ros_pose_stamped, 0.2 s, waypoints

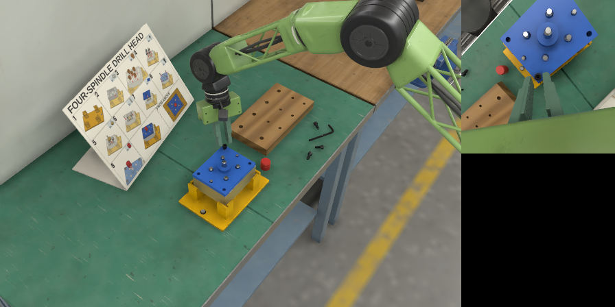R 954 -134 123, -22 26 -94, 72 70 3, 19. Base. Camera 633 786 1202, 21 -62 -75, -95 -32 0
pose: {position: {x: 0.9544, y: -0.1340, z: 0.1231}, orientation: {x: -0.382, y: -0.908, z: -0.080, w: 0.153}}
gripper: {position: 0.0186}
base: {forward: 0.0000, left: 0.0000, turn_left: 0.000}

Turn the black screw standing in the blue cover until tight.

pose: {position: {x: 0.9533, y: -0.1325, z: 0.1326}, orientation: {x: -0.294, y: -0.951, z: -0.047, w: 0.082}}
gripper: {position: 0.0216}
base: {forward: -0.0001, left: -0.0004, turn_left: 0.000}
